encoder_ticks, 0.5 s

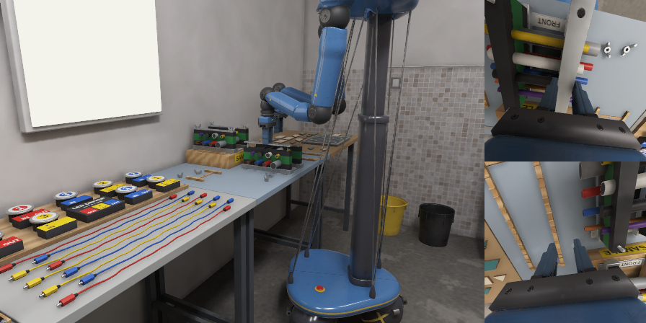R joints 15 -14 124 0 -110 5, 331 -282 161, 0 0 -100, 34 94 0, 34. L joints -40 2 105 0 -108 20, 360 -19 146, 0 0 -100, 34 94 0, 29. Torso joints 805. Base. Camera 149 1674 456, 19 -95 -23, -98 -19 -1
2217,1890,3462,2049,792,2102,34,1592,2073,3247,2047,824,2275,29,805,0,0,2048

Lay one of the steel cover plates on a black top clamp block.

2217,1890,3462,2049,792,2102,34,1595,2071,3233,2047,841,2272,0,805,0,0,2048
